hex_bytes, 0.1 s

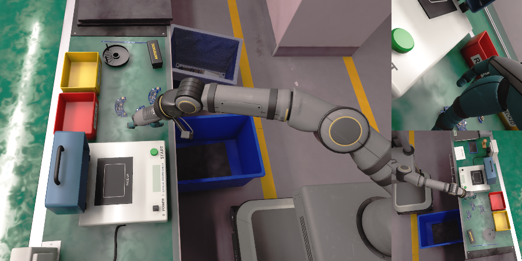R -79 709 322, -6 98 18, -99 -3 -14, 46, tips 12 -2 102, 13 76 102, 6 36 63. Camera 745, 8 91 40, 100 -9 0

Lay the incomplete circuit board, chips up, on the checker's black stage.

7A081C8227E473C7A09FC80080C7ED8077C37E7800800800
